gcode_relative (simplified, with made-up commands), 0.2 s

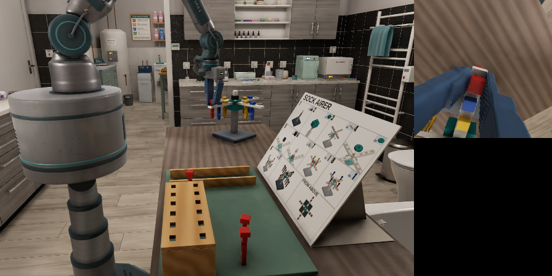R 539 -7 184, 0 1 -100, -26 97 1, 18. Base. Camera -20 -1060 413, 43 85 -31, 89 -46 -1

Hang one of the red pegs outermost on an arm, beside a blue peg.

G91 G1 X0.0 Y-0.1 Z0.0 A0.4 B-0.2 C0.0 S32.5
